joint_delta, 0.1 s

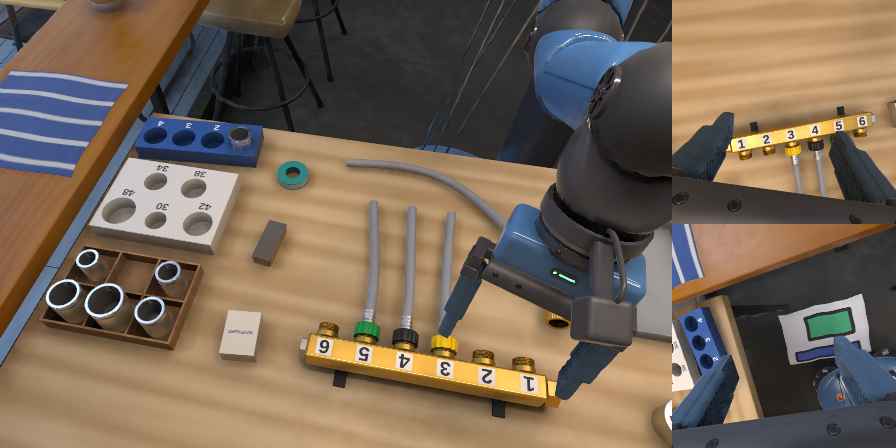R joints -28 33 89 0 -103 -136, 598 63 221, 28 15 -95, -24 -95 -22, 94. L joints 73 31 91 5 -104 169, 263 763 218, 17 27 -95, 87 -50 1, 94. Torso joints 768. Camera 415 912 610, -1 -58 -82, -100 -1 1

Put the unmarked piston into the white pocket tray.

R501500500501500500500 L473457562507501495500
